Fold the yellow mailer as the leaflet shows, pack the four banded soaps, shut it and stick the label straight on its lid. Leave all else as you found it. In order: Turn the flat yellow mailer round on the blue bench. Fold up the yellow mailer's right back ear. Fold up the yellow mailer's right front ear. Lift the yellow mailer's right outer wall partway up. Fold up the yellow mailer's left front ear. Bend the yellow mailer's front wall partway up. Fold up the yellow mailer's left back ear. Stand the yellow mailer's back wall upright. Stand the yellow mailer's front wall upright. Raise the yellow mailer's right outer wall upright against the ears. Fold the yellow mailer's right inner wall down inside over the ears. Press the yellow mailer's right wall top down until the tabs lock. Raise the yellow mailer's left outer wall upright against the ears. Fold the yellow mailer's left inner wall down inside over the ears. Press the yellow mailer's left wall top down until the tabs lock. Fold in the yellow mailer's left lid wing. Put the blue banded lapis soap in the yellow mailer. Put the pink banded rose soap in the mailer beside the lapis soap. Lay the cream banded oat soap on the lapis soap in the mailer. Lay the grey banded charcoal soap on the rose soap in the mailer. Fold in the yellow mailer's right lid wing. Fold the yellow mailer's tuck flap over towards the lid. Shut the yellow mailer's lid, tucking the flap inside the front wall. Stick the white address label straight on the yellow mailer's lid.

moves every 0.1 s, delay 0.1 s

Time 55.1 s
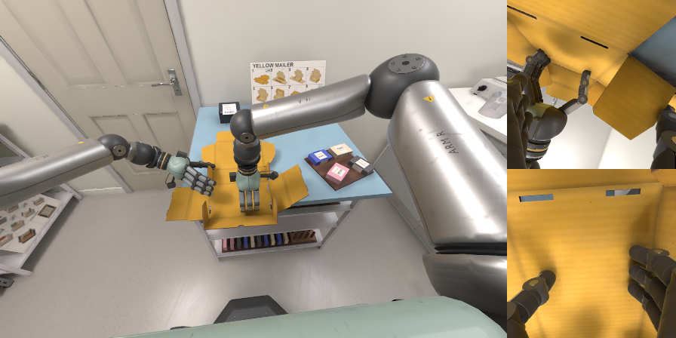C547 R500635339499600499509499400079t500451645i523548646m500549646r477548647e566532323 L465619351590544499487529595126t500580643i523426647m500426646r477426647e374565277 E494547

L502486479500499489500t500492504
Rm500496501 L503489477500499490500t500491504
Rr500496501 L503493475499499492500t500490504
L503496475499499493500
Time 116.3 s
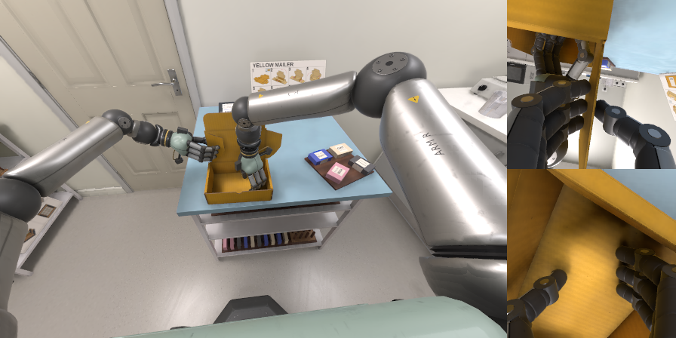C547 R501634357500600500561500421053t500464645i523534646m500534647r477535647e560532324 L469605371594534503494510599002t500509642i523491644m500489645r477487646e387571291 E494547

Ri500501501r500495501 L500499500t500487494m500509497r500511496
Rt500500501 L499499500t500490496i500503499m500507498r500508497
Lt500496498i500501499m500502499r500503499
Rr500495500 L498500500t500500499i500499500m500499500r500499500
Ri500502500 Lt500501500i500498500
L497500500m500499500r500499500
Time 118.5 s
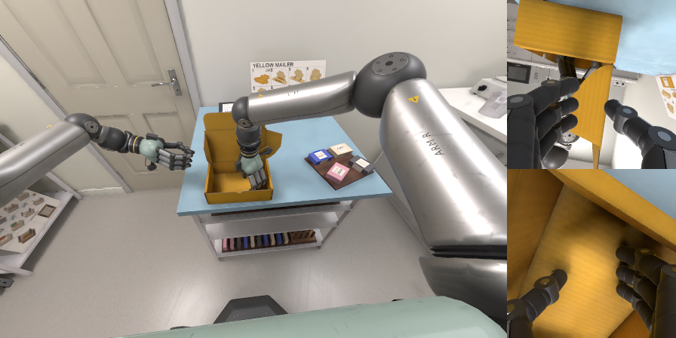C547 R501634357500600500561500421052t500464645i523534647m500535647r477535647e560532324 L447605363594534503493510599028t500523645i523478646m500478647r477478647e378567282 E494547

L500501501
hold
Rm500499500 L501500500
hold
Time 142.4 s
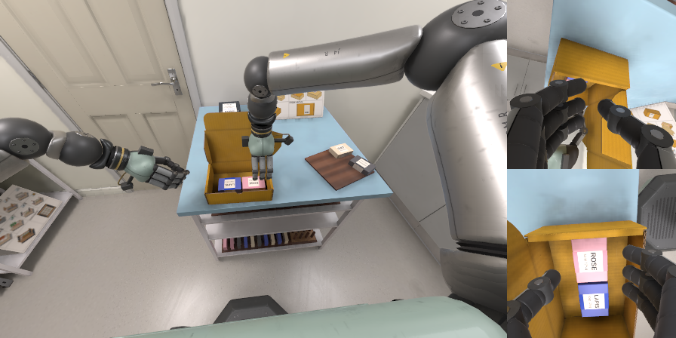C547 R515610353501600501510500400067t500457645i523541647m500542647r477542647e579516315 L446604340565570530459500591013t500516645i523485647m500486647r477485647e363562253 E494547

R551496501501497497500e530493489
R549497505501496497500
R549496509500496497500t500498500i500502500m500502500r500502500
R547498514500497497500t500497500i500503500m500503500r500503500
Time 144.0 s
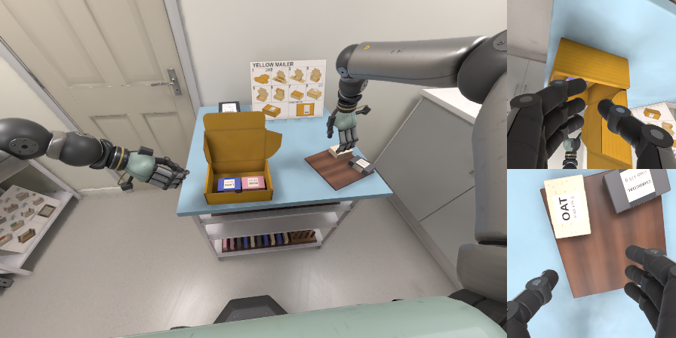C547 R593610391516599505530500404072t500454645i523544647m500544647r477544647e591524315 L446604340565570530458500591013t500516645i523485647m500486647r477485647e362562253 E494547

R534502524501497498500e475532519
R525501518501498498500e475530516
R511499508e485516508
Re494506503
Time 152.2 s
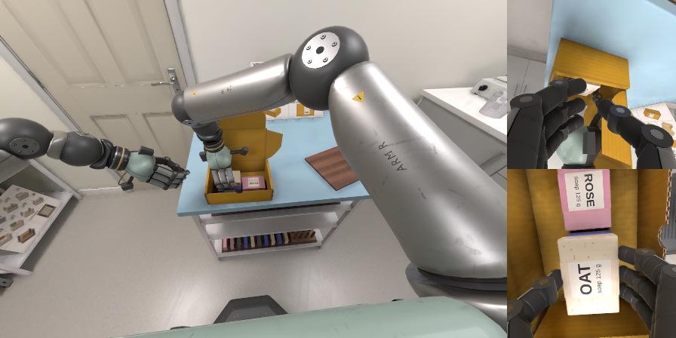C547 R481625351516599502508500400054t500463645i523534647m500534647r477534647e530524313 L446605340565570529458500591013t500516645i523485647m500486647r477485647e363562253 E494547

R501503498
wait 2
Rt500512498i500493499m500493499r500493499
Rt500504500i500498500m500498500r500498500
R501500499t500499500i500501500m500501500r500501500
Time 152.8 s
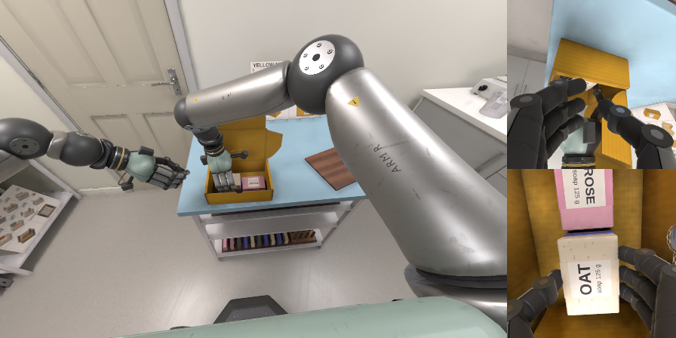C547 R481626351515599502508500400055t500461645i523535647m500535647r477535647e530525314 L446605340565570530458500591013t500516645i523485647m500486647r477485647e363562253 E494547

hold
Ri500501500m500501500r500501500
Rt500499500i500501500m500501500r500501500
Rt500497500i500503500m500503500r500503500
Rt500494500i500506500m500506500r500506500
hold
Rt500498500
hold
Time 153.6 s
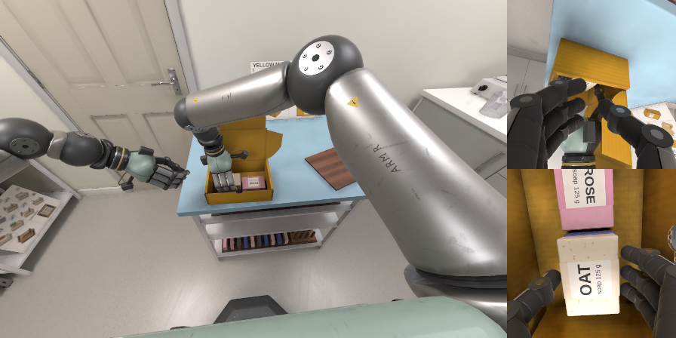C547 R481626351515599502508500400066t500456645i523541647m500541647r477541647e530525314 L446605340565570529459500591013t500516645i523485647m500486647r477485647e363562253 E494547

hold
R501497499
R501485499
R502471499500501500500
R508465499499502501500
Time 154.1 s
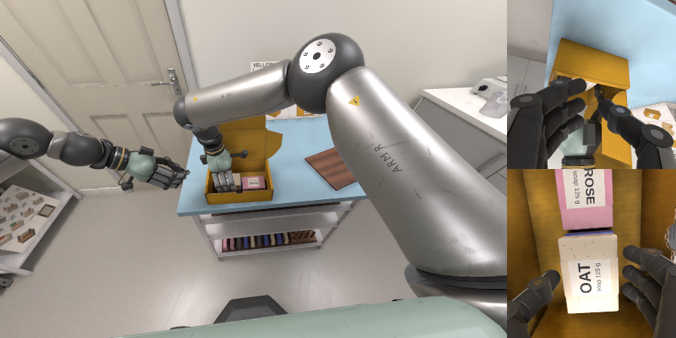C547 R481624351516599502508500400067t500456645i523542647m500542647r477541647e530524313 L446605340565570529458500591013t500516645i523485647m500486647r477485647e363562253 E494547

R516467499500503501500
R532478500500506501500
R546490501500509501500e541487506
R554495501500510501500
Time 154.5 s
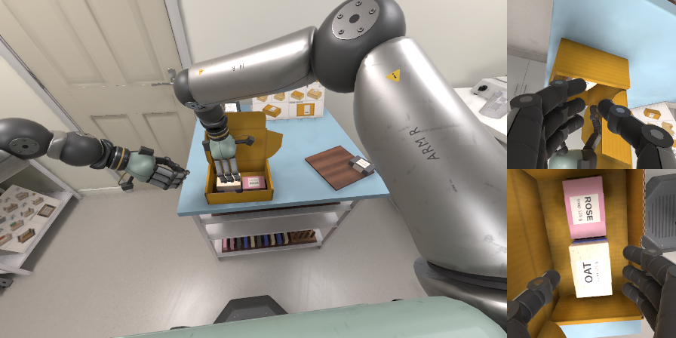C547 R491611352514599501501501400067t500456645i523542647m500542647r477541647e545513314 L446604340565570530458500591013t500516645i523485647m500486647r477485647e363562253 E494547

R554496500501510501500
R554496500501511502500
R554496500500511502500
R554496501500510501500
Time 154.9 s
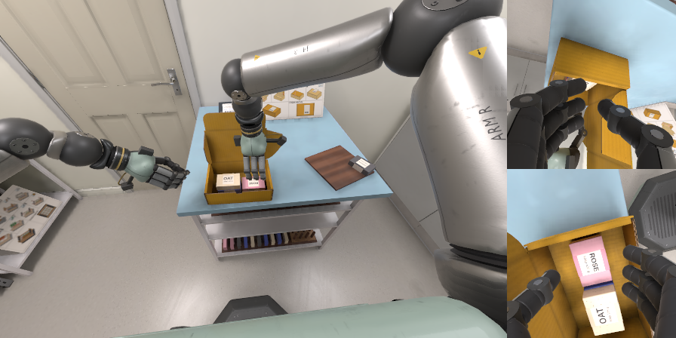C547 R511609352512599500487502401067t500456645i523542647m500542647r477541647e562511314 L446604340565570530459500591013t500516645i523485647m500486647r477485647e363562253 E494547

R554497501501510501500e544498492
R553498503501511501500e542499490
R553498505500511501500t500499500i500502500m500502500r500502500e539502490 L501499499
R552499508500510501500t500498500i500503500m500503500r500503500e536504490
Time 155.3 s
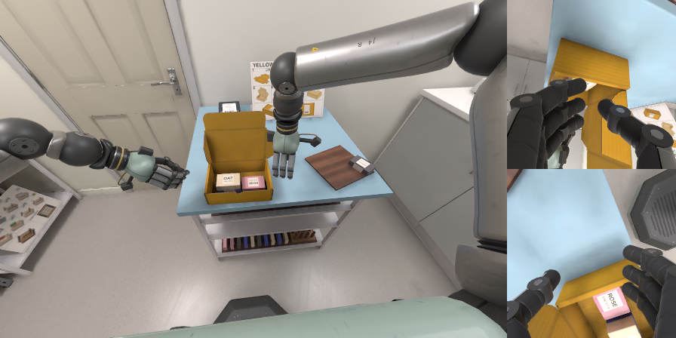C547 R537608353509600499469502405067t500456645i523542647m500542647r477541647e588511310 L446604340565570530459500591013t500516645i523485647m500486647r477485647e362562253 E494547

R553500510501510502500e534506489
R552501512501510502500t500498500
R551501513501511501500
R551502514501511501500
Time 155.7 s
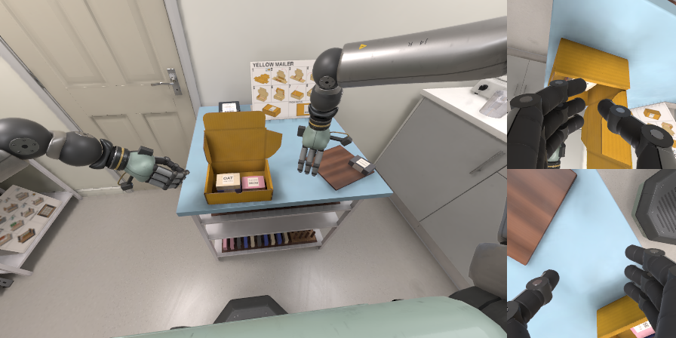C547 R560608358506600499454501411071t500455645i523544647m500544647r477544647e603514304 L446604340565570530458500591013t500516645i523485647m500486647r477485647e362562253 E494547

R551502515501510501500
R552502515501510501500e515507494
R551503515501510501500e511506496
R551502515501511501500
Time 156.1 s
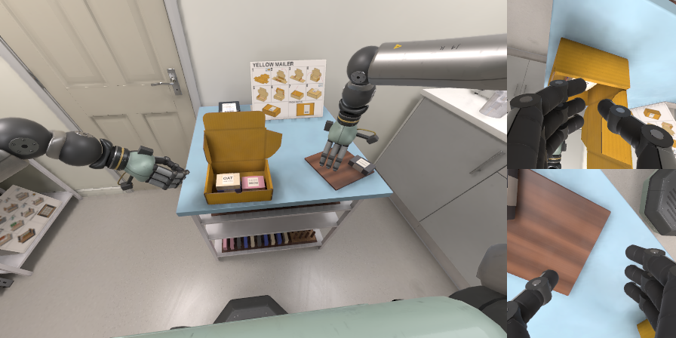C547 R582610365504600499441501419072t500454645i523544647m500544647r477544647e611517301 L446604340565570530458500591013t500516645i523485647m500486647r477485647e362562253 E494547

R550502514501511501500
R551502514501511501500
R551502515501510502500
R550502515501510502500
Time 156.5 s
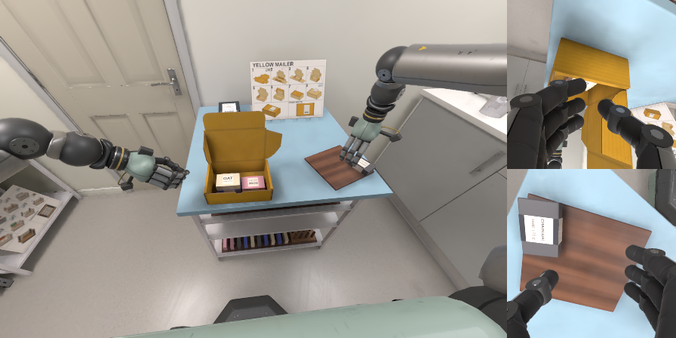C547 R602611371502600499430500429072t500454645i523544647m500544647r477544647e614520300 L446604340565570530458500591013t500516645i523485647m500486647r477485647e362562253 E494547

R546502514501510501500
R528500508501506500500
R509499502
hold
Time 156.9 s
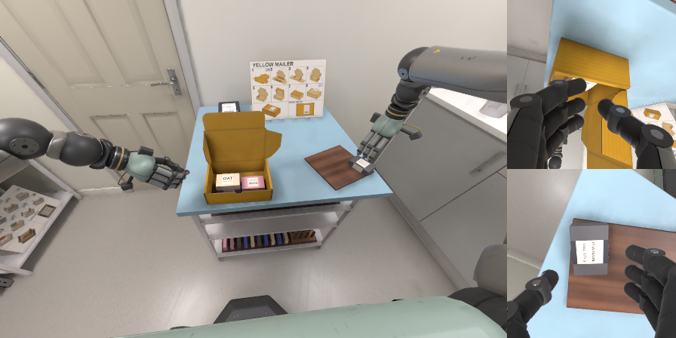C547 R621612377499600500421499439072t500454645i523544647m500544647r477544647e612525303 L446604340565570529458500591013t500516645i523485647m500486647r477485647e362562253 E494547

hold
hold
hold
hold
R499500499
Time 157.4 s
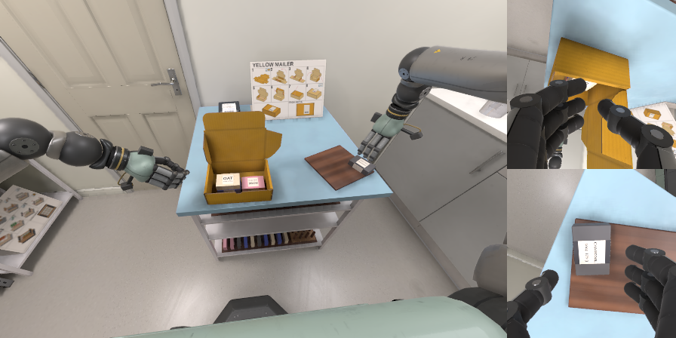C547 R621612377499600500421500439072t500454645i523544647m500544647r477544647e613525303 L446604340565570529458500591013t500516645i523485647m500486647r477485647e362562253 E494547

hold
R499499498
hold
hold
R499516498500503500500
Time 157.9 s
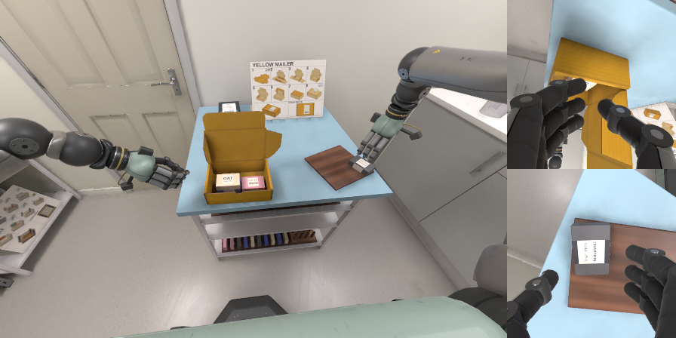C547 R620612377499600500421500439072t500454645i523544647m500544647r477544647e613525303 L446604340565570530459500591013t500516645i523485647m500486647r477485647e362562253 E494547

R498532498500505500500e506523505
R499536498e506526505
R500530498500502500500e503522505
R499523498e501516504
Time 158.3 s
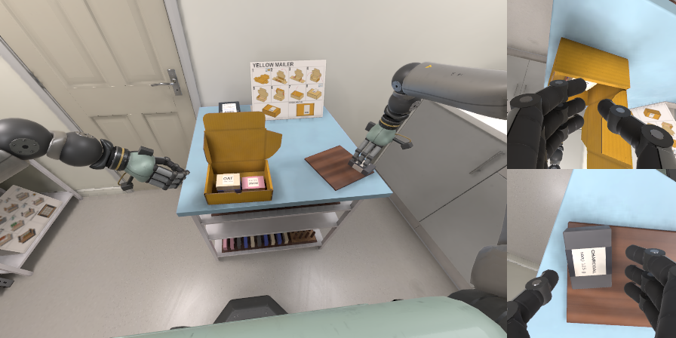C547 R620625377500600500418499443072t500454645i523544647m500544647r477544647e616534304 L446605340565570529458500591013t500516645i523485647m500486647r477485647e362562253 E494547

R499517499e500512503
R499509499e499509503
R500503498
hold
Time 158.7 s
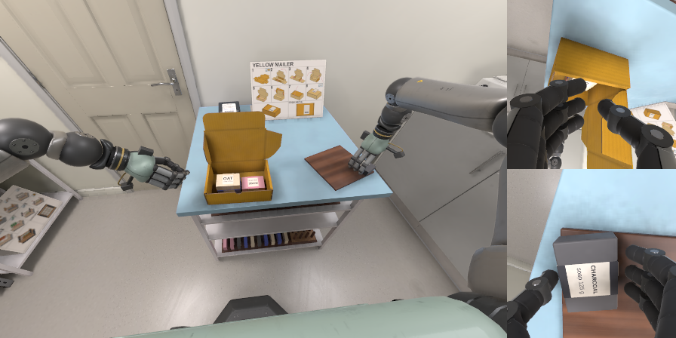C547 R620632377499600500418499443072t500454645i523544647m500544647r477544647e616538305 L446605340565570530458500591013t500516645i523485647m500486647r477485647e362562253 E494547

Rt500502500i500498500m500498500r500498500
Rt500505500i500495500m500495500r500495500
Rt500509500i500492500m500492500r500491500
Rt500511500i500489500m500489500r500489500
Rt500512500i500488500m500488500r500488500
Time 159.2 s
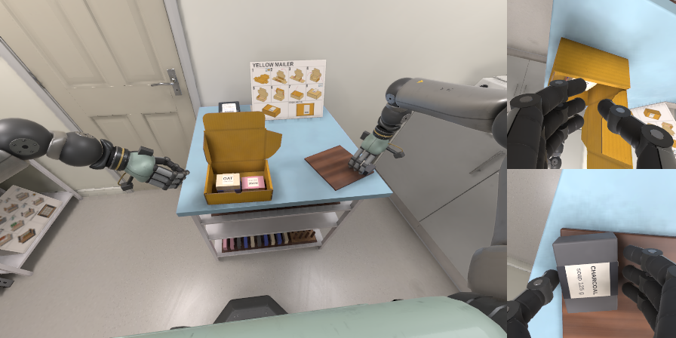C547 R620632377500600500418500443062t500459645i523539647m500539647r477539647e616538305 L446605340565570530458500591013t500516645i523485647m500486647r477485647e362562253 E494547

Rt500501500i500493500m500493500r500493500
Rt500505499i500500499m500499499r500499499
Rt500512498i500498499m500498499r500497499
Rt500518497i500496499m500496499r500495499
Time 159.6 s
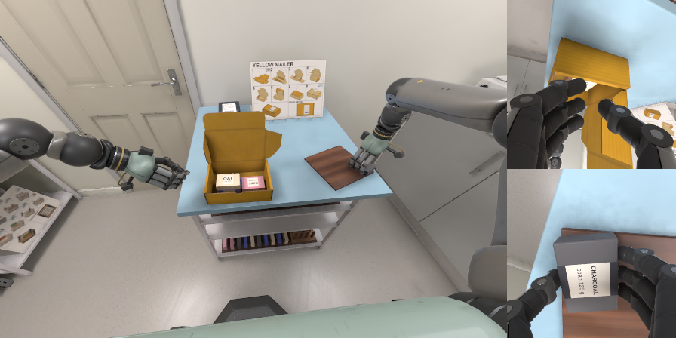C547 R620632377500600500418500443055t500461645i523535647m500535647r477535647e616538305 L446605340565570530458500591013t500516645i523485647m500486647r477485647e362562253 E494547

Rt500516497i500494499m500494499
Rt500516497i500491499m500491499r500490499
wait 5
R500498499
hold
hold
R499485498
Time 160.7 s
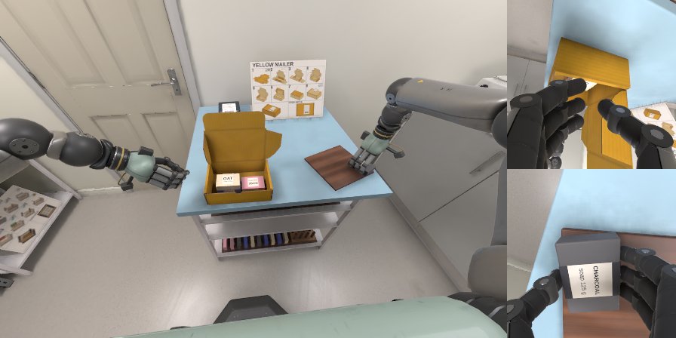C547 R620631377499600500418499443054t500463645i523535647m500535647r477535647e616538305 L446605340565570529458500591013t500516645i523485647m500486647r477485647e362562253 E494547

R497472498500499499500
R489470495501497499500
R478475491500494500500
R466483488500491500500
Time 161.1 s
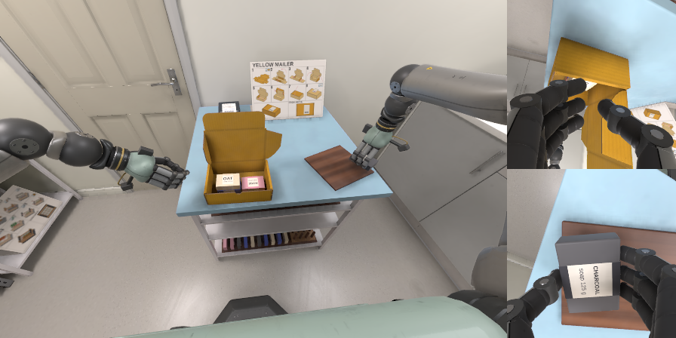C547 R615621375500600500420500439054t500463645i523535647m500535647r477535647e617532302 L446604340565570530459500591013t500516645i523485647m500486647r477485647e362562253 E494547

R456488486500489500500
R452491484500488500500e497489498
R452490484500487500500
R452490483499487501500
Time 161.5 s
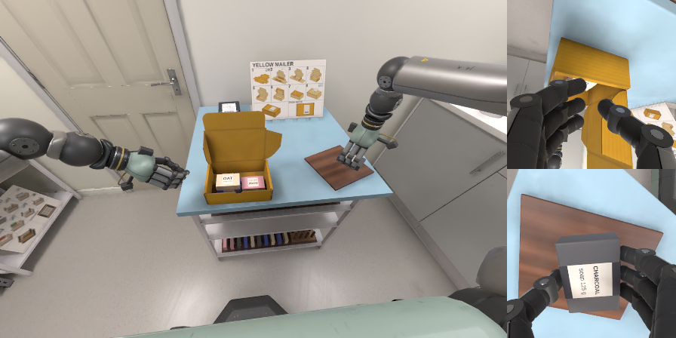C547 R595616369501600501433501426054t500463645i523535647m500535647r477535647e618527300 L446604340565570529458500591013t500516645i523485647m500486647r477485647e362562253 E494547

R453490484499488501500
R453491485500488500500
R453491485500487500500
R452491484500487501500e484490508
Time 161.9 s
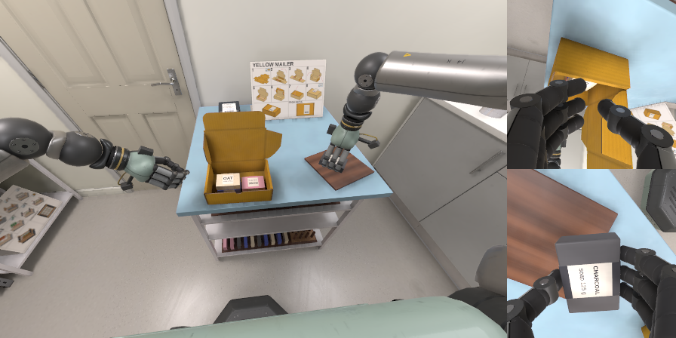C547 R577613364501600500446501416054t500463645i523535647m500535647r477535647e615525302 L446604340565570529459500591013t500516645i523485647m500486647r477485647e362562253 E494547

R453491484500488501500e479484508
R453490484500488500500e475481508
R453491485500487500500e473485510
R453493487500487501500e472490511
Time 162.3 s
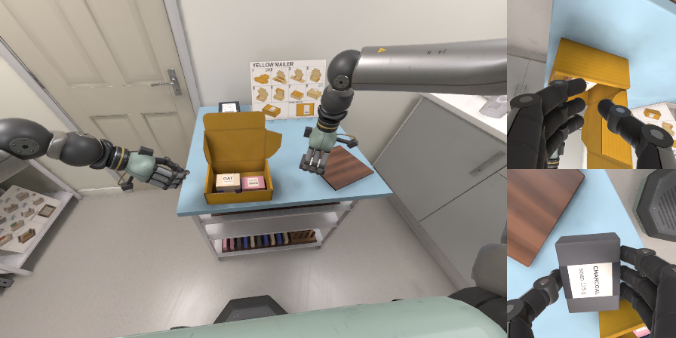C547 R553609357501600501465501406054t500463645i523535647m500535647r477535647e604517306 L446605340565570530459500591013t500516645i523485647m500486647r477485647e362562253 E494547

R452495489500488501500
R453496492500488500500
R452497494500488500500
R452499496500488501500
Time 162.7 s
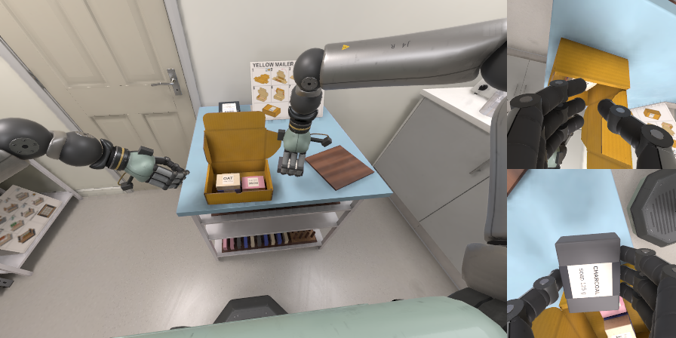C547 R532608353501600501483501401054t500463645i523535647m500535647r477535647e590515311 L446604340565570530458500591013t500516645i523485647m500486647r477485647e362562253 E494547

R451501498500487501500e458499512
R452501499500487500500e454499510
R453502499500488500500e455501508
R464510499500491501500
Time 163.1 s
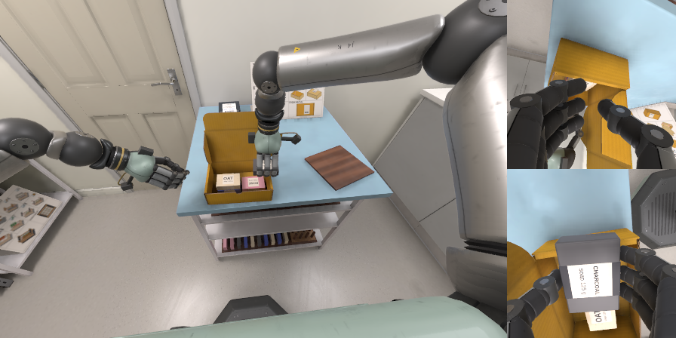C547 R510609353501600500503500400054t500463645i523535647m500535647r477535647e571514316 L446605340565570530458500591013t500516645i523485647m500486647r477485647e363562253 E494547

R479515499500495501500
R493511499
R500503499501499501500
hold
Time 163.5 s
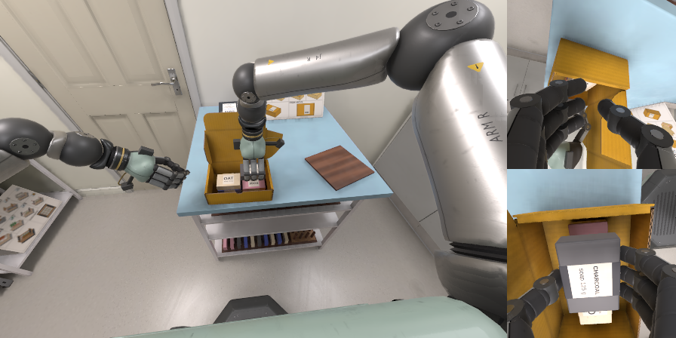C547 R504614353500600500508500400054t500463645i523535647m500535647r477535647e566517317 L446605340565570529458500591013t500516645i523485647m500486647r477485647e363562253 E494547

R501498499500500500500
hold
R501499499
hold
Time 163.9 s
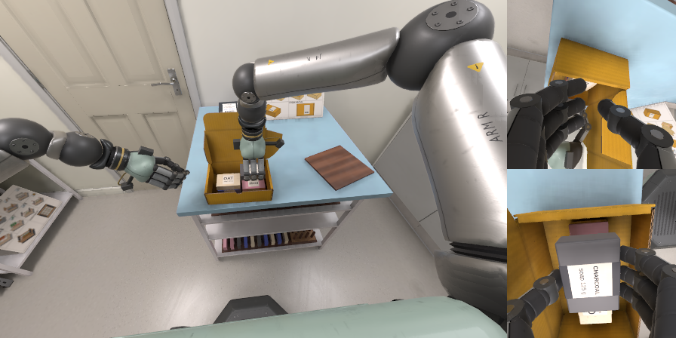C547 R504614353500600500508500400054t500463645i523535647m500535647r477535647e566517317 L446605340565570530458500591013t500516645i523485647m500486647r477485647e363562253 E494547

hold
R503498499
R503499499
hold
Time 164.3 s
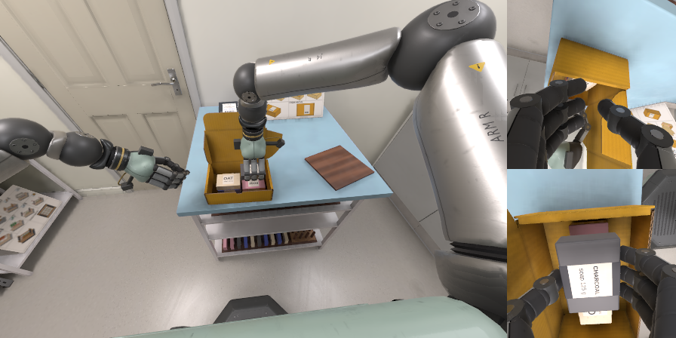C547 R504614353500600500508500400054t500463645i523535647m500535647r477535647e566517317 L446605340565570530458500591013t500516645i523485647m500486647r477485647e363562253 E494547

hold
hold
R501510499
R501521499
R502525499
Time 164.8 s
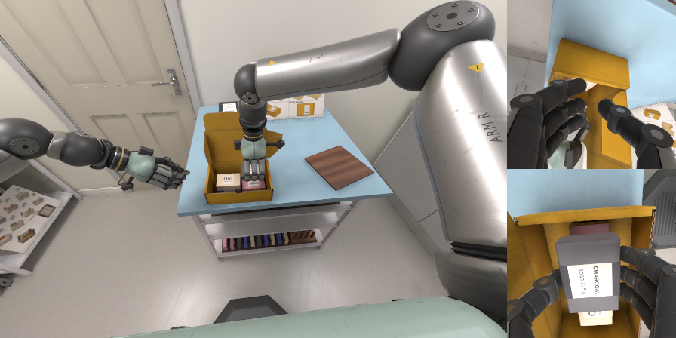C547 R504617353500600500508500400054t500463645i523535647m500535647r477535647e566520319 L446604340565570530458500591013t500516645i523485647m500486647r477485647e363562253 E494547

R501522499500500500500
R501517499
R501510499
R501504499
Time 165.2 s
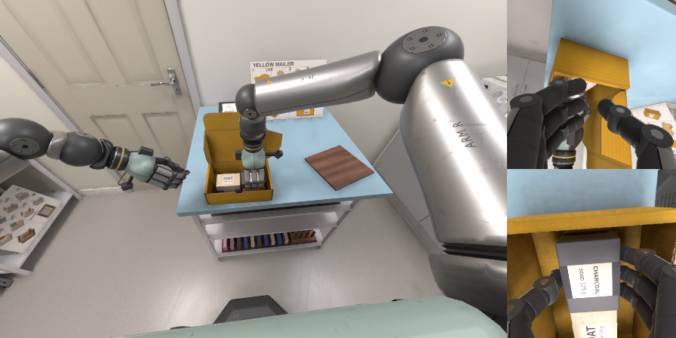C547 R504626353500600500508500400054t500463645i523535647m500535647r477535647e565524320 L446605340565570529458500591013t500516645i523485647m500486647r477485647e363562253 E494547

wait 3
R501500499t500508498i500496499m500496499r500495499
Rt500499500i500499500m500499500r500499500
Ri500501500m500501500r500501500
Ri500501500m500501500
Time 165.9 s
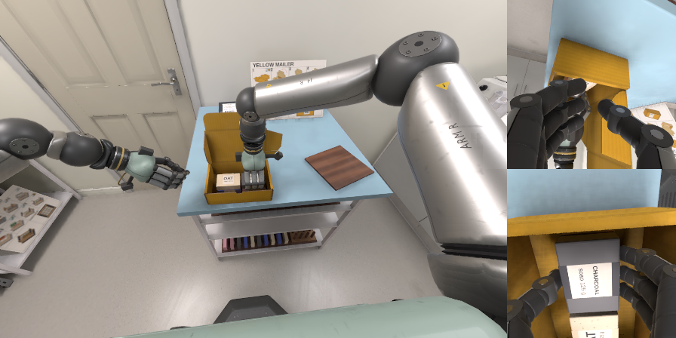C547 R504627353500600500508500400058t500461645i523537647m500537647r477537647e565525321 L446605340565570530458500591013t500516645i523485647m500486647r477485647e363562253 E494547

Rt500499500i500502500m500502500r500502500
hold
Rt500495500i500505500m500505500r500506500
Rt500495500i500505500m500505500
Rt500496500r500504500
Rt500498500
hold
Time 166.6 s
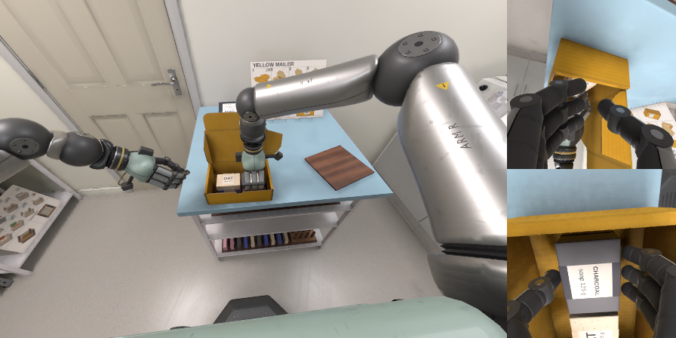C547 R504627353500600500508500400067t500457645i523541647m500541647r477541647e565525321 L446605340565570530459500591013t500516645i523485647m500486647r477485647e363562253 E494547

hold
R501496499
R501489499
R502479499
R503469499e501481492
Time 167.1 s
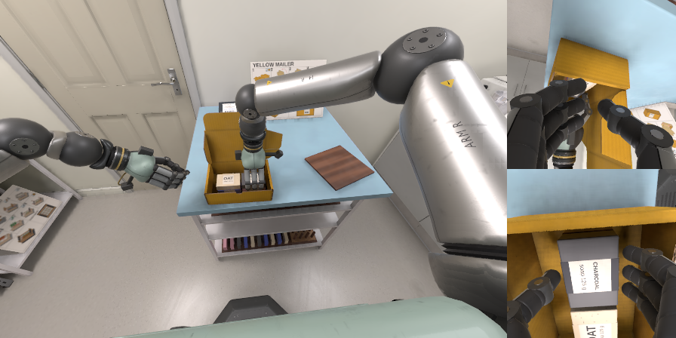C547 R504622353500600500508500400067t500457645i523541647m500541647r477541647e566523320 L446605340565570529458500591013t500516645i523485647m500486647r477485647e363562253 E494547

R507466499500500503500t500504500i500496500m500496500r500497500
R515473499499500506500t500505500i500495500m500495500r500495500
R526482500498501510500i500495500m500495500
R535490500497501514500t500502500i500499500m500499500r500499500
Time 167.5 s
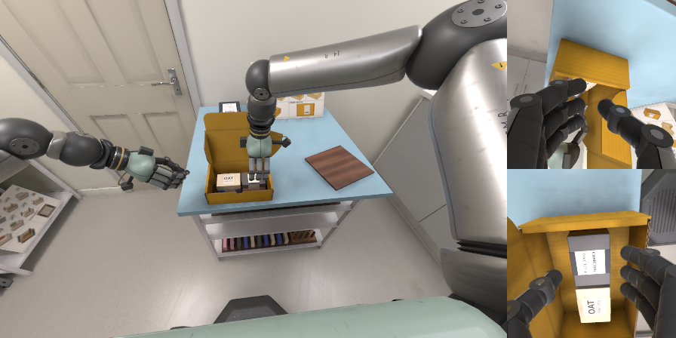C547 R510611353491600499507500400060t500460645i523538647m500538647r477538647e578517316 L446604340566570530459500591013t500516645i523485647m500486647r477485647e363562253 E494547

R540495500496500516500t500507500i500497500m500497500r500497500
R540496499497500516500t500501500i500499500m500499500r500499500
R539495500497501516500t500506499i500496499m500496499r500496499 L506500499
R537495501497500517500t500499500i500499500m500499500r500499500 L516500500
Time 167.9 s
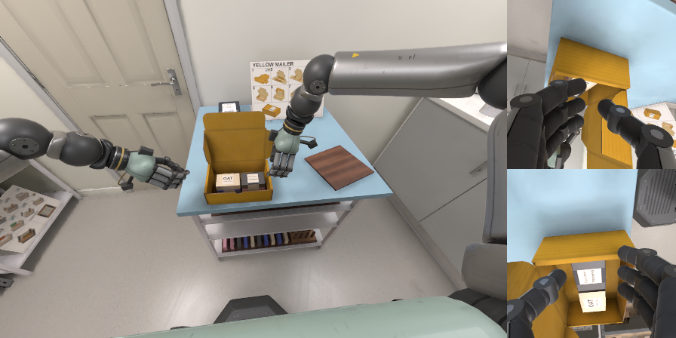C547 R527608354468594495507497400054t500463645i523536647m500536647r477536647e606524308 L447605340565570530458500591013t500516645i523485647m500486647r477485647e362563253 E494547

R533497504497500517500t500499500e540519479 L528501502
R527498509496501517500e529518484 L539503504
R520499513496501516500i500501500m500501500e518518491 L545503504
R514499516497501515500e512516495 L547503504
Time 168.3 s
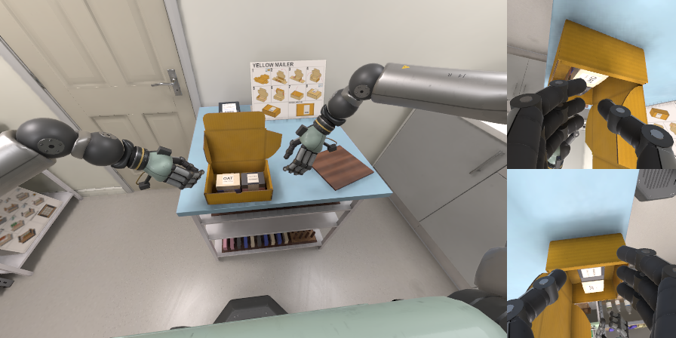C547 R538607357445583491507494400054t500463645i523535647m500535647r477536647e620532300 L462606342565570529459500591013t500516645i523485647m500486647r477485647e367566264 E494547

R510499517498502515500 L546503504
R506499518498502515500 L544503504
R505499520497502516500 L542504506
R504500522497501516500 L536506510
